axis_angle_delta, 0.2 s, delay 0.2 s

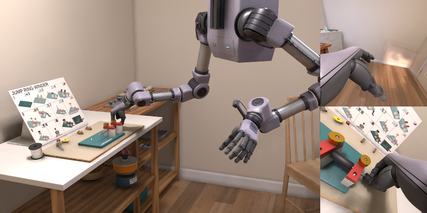R 435 -458 41, -3 -6 -100, 75 -66 2, 5, tips 15 36 124, 21 57 125, 5 56 124, -12 42 58, -28 40 52. L 243 364 164, 72 -6 -69, -24 -95 -17, 96, tips 15 12 123, 26 -105 124, 5 -106 125, -16 -106 122, -40 -102 103. Base. Camera 823 1462 619, -30 -92 -24, -95 31 -2

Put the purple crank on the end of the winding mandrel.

right position: 0.0 0.0 0.0; rotation: -0.97 -0.05 0.22 0.1; gripper: 0.8; thumb: 0.0 -0.1 0.0; index: 0.0 0.1 0.0; middle: 0.0 0.2 0.0; ring: 0.0 -0.1 0.0; little: 0.0 0.0 0.0
left position: 0.0 0.0 0.0
base: 0.0 0.0 0.0
